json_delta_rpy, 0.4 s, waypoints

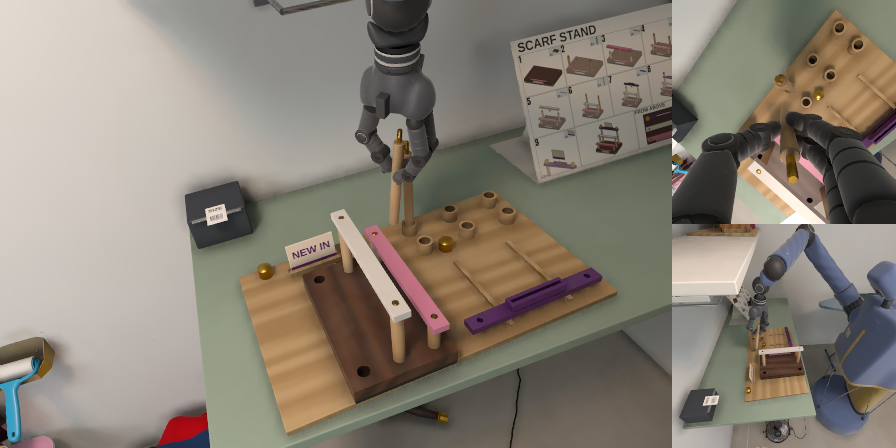R 717 36 208, 18 1 -98, -68 -73 -13, 4, tips 0 -14 176, 15 11 178, -15 14 178. Base. Camera 90 203 607, 78 -7 -62, -19 -97 -12

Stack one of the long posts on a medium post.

{"arm": {"position": {"x": -17.4, "y": 137.7, "z": -1.1}, "rotation": {"roll": 1.5, "pitch": 3.5, "yaw": -22.5}, "grip": 0.00, "thumb": {"thumb_x": 0.0, "thumb_y": 6.0, "thumb_z": -2.3}, "index": {"index_x": 0.0, "index_y": -4.3, "index_z": -1.8}, "middle": {"middle_x": 0.0, "middle_y": -5.6, "middle_z": -1.8}}, "base": {"forward": -0.1, "left": 0.0, "turn_left": 0.0}}
